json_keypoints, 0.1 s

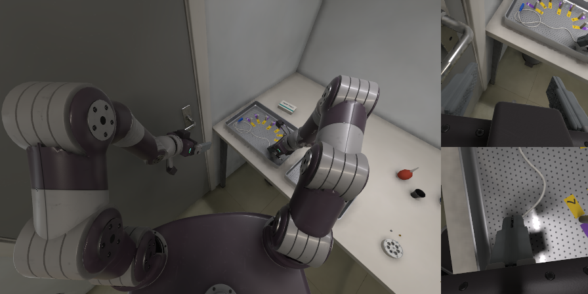R 458 -295 33, 37 29 -88, 60 -80 -1, 1. L 432 38 189, 57 -52 -64, -63 -77 7, 94. Camera 13 -8 756, 55 -6 -83, -10 -99 0
{"right": {"points": [414.3, -328.8, 139.0, 452.1, -286.0, 32.9, 464.9, -303.0, 32.7]}, "left": {"points": [363.7, 100.1, 265.3, 396.1, -6.5, 192.8, 467.9, 81.8, 184.9]}}

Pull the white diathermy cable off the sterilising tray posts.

{"right": {"points": [416.2, -326.7, 133.0, 454.8, -284.7, 27.0, 466.9, -300.8, 26.9]}, "left": {"points": [363.5, 100.2, 265.1, 396.0, -6.4, 192.8, 467.8, 81.8, 184.9]}}
